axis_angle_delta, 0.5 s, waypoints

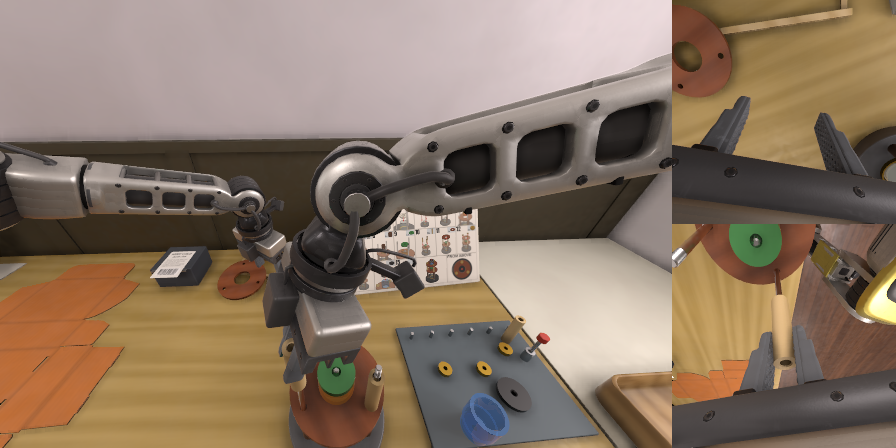R 243 95 286, -19 28 -94, -83 -56 0, 19. L 483 260 163, 14 0 -99, -35 -94 -5, 67. Base. Camera 127 19 550, 82 18 -54, 21 -98 0

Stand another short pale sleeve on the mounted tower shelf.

right position: 0.0 0.0 -7.1; rotation: 0.48 -0.87 0.03 0.1; gripper: 1.1
left position: 0.0 0.0 0.0
base: 0.0 0.0 0.0
